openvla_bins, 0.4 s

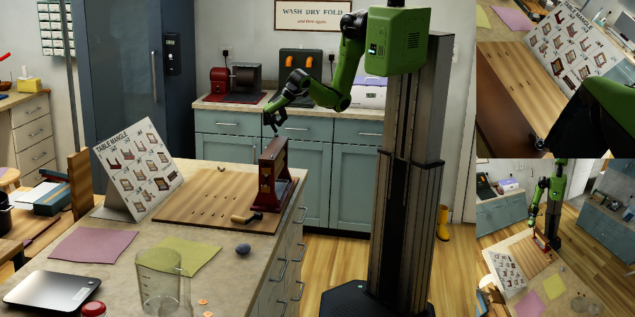R 138 -110 2251, -1 94 33, -98 5 -18, 0, tips 21 44 80, 19 38 121, 6 43 74, -10 40 66. Base. Camera 889, -1 -94 -34

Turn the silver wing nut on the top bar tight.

140 128 128 127 122 126 0 128 128 128 127 131 129 128 128 128 128 128 128 128 128 128
